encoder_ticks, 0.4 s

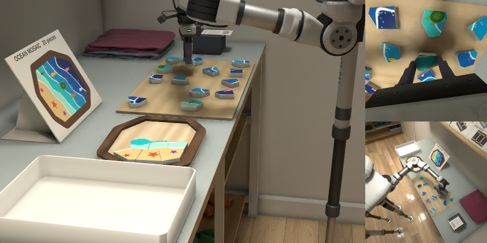R joints 5 104 94 95 77 85 -93, 567 -425 66, 0 -1 -100, -9 -100 1, 53. Torso joints 549. Base. Camera 939 1526 626, -16 -91 -37, -98 18 -2
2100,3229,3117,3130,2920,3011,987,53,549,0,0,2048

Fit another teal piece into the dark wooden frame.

1906,3216,3072,3279,2932,3026,1242,47,549,0,0,2048
